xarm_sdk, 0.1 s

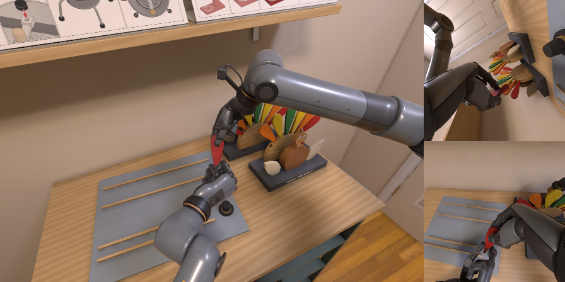R 604 -31 230, -33 55 -77, 88 -13 -47, 3, tips 17 39 123, 25 59 125, 6 58 124, -13 40 62. L 561 -12 172, 97 -21 -11, 20 97 -14, 4, tips 16 -31 123, 25 -59 125, 6 -45 64, -14 -43 57. Camera 195 109 592, 73 -22 -64, -33 -94 -5
right.set_servo_cartesian([603.9, -30.9, 230.1, -148.7, -26.2, 66.7])
right.set_gripper_position(30)
right.move_thumb(16.8, 38.6, 123.5)
right.move_index(24.6, 58.7, 124.7)
right.move_middle(5.6, 58.2, 124.4)
right.move_ring(-13.2, 40.3, 61.6)
left.set_servo_cartesian([561.1, -11.8, 172.4, -127.7, 79.5, -139.6])
left.set_gripper_position(35)
left.move_thumb(16.2, -31.4, 123.3)
left.move_index(24.6, -58.8, 124.8)
left.move_middle(5.6, -44.8, 63.5)
left.move_ring(-13.6, -43.0, 56.8)

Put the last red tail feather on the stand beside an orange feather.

right.set_servo_cartesian([603.9, -30.8, 230.1, -148.7, -26.1, 66.7])
right.set_gripper_position(0)
right.move_thumb(18.7, 50.9, 119.5)
right.move_index(24.5, 52.6, 122.8)
right.move_middle(5.6, 52.3, 122.2)
right.move_ring(-13.2, 40.4, 59.5)
left.set_servo_cartesian([561.1, -11.7, 172.5, -127.6, 79.5, -139.6])
left.set_gripper_position(57)
left.move_thumb(16.4, -30.1, 123.2)
left.move_index(24.5, -60.1, 124.8)
left.move_middle(5.6, -44.9, 63.5)
left.move_ring(-13.4, -42.6, 56.7)
